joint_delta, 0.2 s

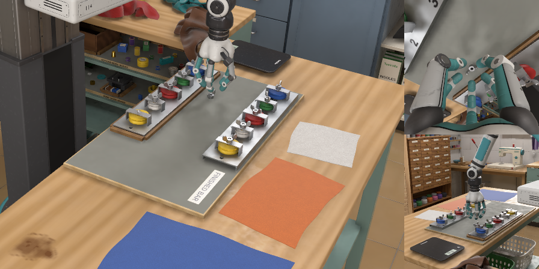R joints -16 37 117 0 26 -161, 498 127 71, 0 0 -100, -100 5 0, 42, tips 0 -29 147, 27 -9 146, 17 23 147, -17 24 146, -27 -9 147. Torso joints 806. Camera 1429 -1388 997, -45 72 -53, 82 57 7

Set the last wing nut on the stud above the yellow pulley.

R506513490499498495501t500499500i500500500m500501500r500501500l500500500
